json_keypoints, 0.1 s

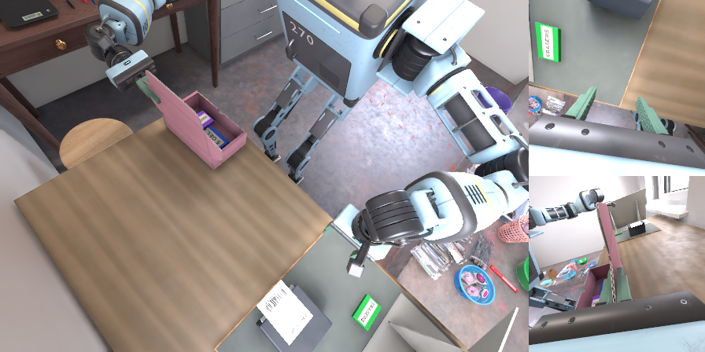R 551 -153 911, -8 98 -18, 99 7 -9, 3. L 462 430 874, 0 0 -100, 5 -100 0, 71. Base. Camera 741 332 1448, -40 -23 -89, -71 69 15
{"right": {"points": [561.2, -270.3, 932.4, 539.9, -153.4, 912.0, 562.3, -151.9, 909.9]}, "left": {"points": [462.3, 429.7, 993.9, 464.2, 384.5, 873.8, 459.3, 475.3, 874.0]}, "base": [0.0, 0.0, 0.000]}

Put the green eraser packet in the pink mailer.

{"right": {"points": [561.3, -270.2, 932.3, 541.1, -153.2, 911.9, 561.0, -151.9, 910.1]}, "left": {"points": [474.5, 493.8, 991.9, 476.6, 449.4, 871.5, 471.7, 540.2, 872.2]}, "base": [0.0, 0.1, 0.000]}
